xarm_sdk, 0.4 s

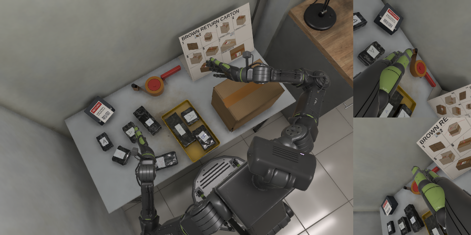R 466 -145 413, 33 92 -23, 75 -40 -52, 30, tips 55 104 74, 27 144 97, 5 153 102, -17 145 98, -39 119 90. L 461 166 313, 34 -91 -23, -74 -41 53, 30, tips 56 -104 75, 26 -143 97, 4 -153 102, -18 -145 97, -40 -122 86. Base. Camera 121 214 1482, 26 -13 -96, -62 -78 -6
right.set_servo_cartesian([466.4, -144.9, 412.6, -114.3, -55.4, 0.8])
right.set_gripper_position(263)
right.move_thumb(55.3, 103.7, 74.3)
right.move_index(26.5, 143.8, 96.5)
right.move_middle(4.7, 153.2, 102.3)
right.move_ring(-17.3, 145.3, 97.5)
right.move_little(-39.3, 118.8, 90.2)
left.set_servo_cartesian([461.4, 165.7, 313.5, 113.7, -54.3, 0.6])
left.set_gripper_position(263)
left.move_thumb(55.8, -103.7, 74.7)
left.move_index(26.4, -143.4, 96.7)
left.move_middle(3.9, -153.4, 101.9)
left.move_ring(-17.6, -145.1, 97.1)
left.move_little(-39.7, -122.5, 85.6)
base.move(0.0, 0.0, 0.0)

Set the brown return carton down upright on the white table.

right.set_servo_cartesian([465.3, -146.6, 413.0, -114.2, -55.5, 0.6])
right.set_gripper_position(264)
right.move_thumb(55.9, 103.7, 74.2)
right.move_index(26.4, 143.3, 96.3)
right.move_middle(4.6, 152.9, 102.3)
right.move_little(-39.5, 122.9, 85.0)
left.set_servo_cartesian([460.3, 164.1, 314.1, 113.7, -54.3, 0.7])
left.set_gripper_position(260)
left.move_thumb(55.9, -103.9, 75.0)
left.move_ring(-18.2, -144.4, 97.7)
left.move_little(-39.7, -122.6, 85.5)
base.move(-63.0, -105.0, -3.3)
